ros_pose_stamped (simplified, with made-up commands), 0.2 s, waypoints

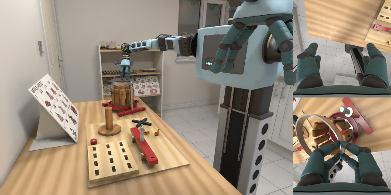R 224 -699 979, 24 30 -93, -58 -72 -38, 0, tips 18 -9 130, 19 3 129, -19 3 130, -19 -9 131. L 409 290 1167, 0 0 -100, 0 -100 0, 112, tips 19 66 131, 19 -66 131, -19 -66 131, -19 66 131. Base. Camera 744 470 1212, -49 -82 -28, -86 51 0
right_pose: {position: {x: 0.2239, y: -0.6995, z: 0.9788}, orientation: {x: -0.926, y: 0.323, z: -0.063, w: 0.182}}
right_gripper: {position: 0.0000}
right_thumb: {thumb_x: 0.0183, thumb_y: -0.0088, thumb_z: 0.1298}
right_index: {index_x: 0.0186, index_y: 0.0034, index_z: 0.1286}
right_middle: {middle_x: -0.0186, middle_y: 0.0033, middle_z: 0.1296}
right_ring: {ring_x: -0.0186, ring_y: -0.0087, ring_z: 0.1307}
left_pose: {position: {x: 0.4093, y: 0.2900, z: 1.1672}, orientation: {x: -1.000, y: 0.000, z: 0.001, w: 0.001}}
left_gripper: {position: 0.1117}
left_thumb: {thumb_x: 0.0186, thumb_y: 0.0661, thumb_z: 0.1310}
left_index: {index_x: 0.0186, index_y: -0.0661, index_z: 0.1311}
left_middle: {middle_x: -0.0186, middle_y: -0.0661, middle_z: 0.1311}
left_ring: {ring_x: -0.0186, ring_y: 0.0661, ring_z: 0.1310}
base: {forward: 0.0000, left: 0.0000, turn_left: 0.000}

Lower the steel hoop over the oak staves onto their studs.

right_pose: {position: {x: 0.2234, y: -0.6992, z: 0.9768}, orientation: {x: -0.926, y: 0.323, z: -0.064, w: 0.185}}
right_thumb: {thumb_x: 0.0183, thumb_y: 0.0162, thumb_z: 0.1139}
right_index: {index_x: 0.0186, index_y: -0.0286, index_z: 0.1045}
right_middle: {middle_x: -0.0186, middle_y: -0.0318, middle_z: 0.1015}
right_ring: {ring_x: -0.0186, ring_y: 0.0313, ring_z: 0.0957}
left_pose: {position: {x: 0.4094, y: 0.2901, z: 1.1671}, orientation: {x: -1.000, y: 0.000, z: 0.001, w: 0.000}}
base: {forward: -0.0002, left: -0.0001, turn_left: 0.000}
